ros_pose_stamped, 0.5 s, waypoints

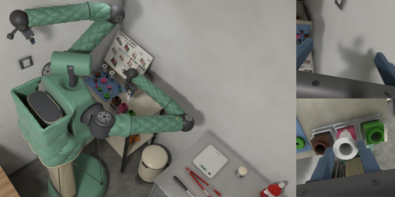R 513 -12 232, 0 0 -100, 0 -100 0, 43. L 7 362 749, 23 51 -83, -12 86 50, 110. Base. Camera -418 -879 1713, 52 38 -76, 72 -68 15
right_pose: {position: {x: 0.5133, y: -0.0125, z: 0.2320}, orientation: {x: -1.000, y: 0.002, z: -0.002, w: 0.001}}
right_gripper: {position: 0.0425}
left_pose: {position: {x: 0.0074, y: 0.3618, z: 0.7493}, orientation: {x: -0.027, y: 0.955, z: 0.264, w: 0.129}}
left_gripper: {position: 0.1100}
base: {forward: 0.0000, left: 0.0000, turn_left: 0.000}

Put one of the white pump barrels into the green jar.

right_pose: {position: {x: 0.4742, y: -0.0980, z: 0.2435}, orientation: {x: -1.000, y: 0.002, z: 0.000, w: 0.000}}
right_gripper: {position: 0.0382}
left_pose: {position: {x: 0.0075, y: 0.3620, z: 0.7493}, orientation: {x: -0.027, y: 0.956, z: 0.264, w: 0.129}}
base: {forward: 0.0000, left: 0.0002, turn_left: 0.000}
